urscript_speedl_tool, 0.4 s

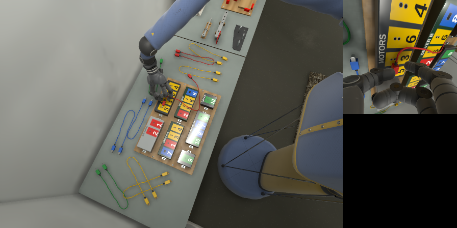R -96 1072 450, 26 80 -54, 88 -42 -21, 0, tips 0 -21 166, 15 18 178, -15 -26 118. Base. Camera 2005, -5 95 32, 100 5 0

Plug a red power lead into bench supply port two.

speedl(in_tool([0.005, -0.005, 0.020, 0.00, 0.00, 0.00]), a=5)
rq_move(255)
set_thumb([0.000, 0.000, 0.000])
set_index([0.000, 0.000, 0.000])
set_middle([0.000, 0.000, 0.000])
set_base([0.000, 0.000, 0.000])
